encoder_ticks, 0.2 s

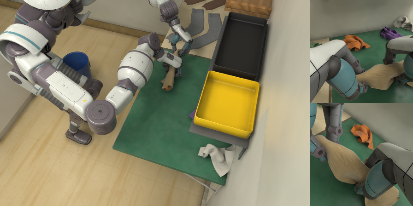R joints 118 24 -86 113 46 -88 85, 711 106 836, 1 4 -100, 100 6 2, 6, tips 22 38 153, 29 65 154, 6 65 154. L joints 123 71 -93 119 74 -40 61, 718 215 867, -1 -50 -87, -100 6 -2, 0, tips 20 -33 152, 30 -53 151, 7 -52 150. Torso joints 284. Base. Camera 931 -805 1918, -19 53 -83, 95 32 -1
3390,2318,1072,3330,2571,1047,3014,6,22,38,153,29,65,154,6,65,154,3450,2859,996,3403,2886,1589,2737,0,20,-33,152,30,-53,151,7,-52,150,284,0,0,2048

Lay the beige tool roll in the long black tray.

3408,2310,1067,3327,2584,1034,3012,0,23,56,148,29,55,150,6,60,152,3443,2867,996,3400,2902,1614,2729,0,23,-51,147,28,-41,145,7,-52,150,285,0,0,2048
